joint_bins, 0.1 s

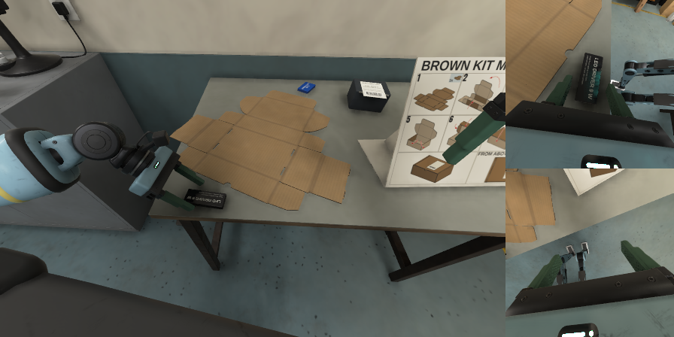R joints 8 136 38 109 130 -80 41, 457 -287 1027, 0 0 -100, 0 -100 0, 110. L joints 82 69 -56 120 108 -61 -48, 437 206 827, 3 -70 -72, -100 -5 1, 64. Torso joints 316. Base. Head 11 49. Camera 219 15 1213, 64 13 -76, 20 -98 0

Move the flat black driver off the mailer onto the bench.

128 128 128 128 128 128 128 255 127 127 127 128 126 129 129 148 128 128 128 128 128 128
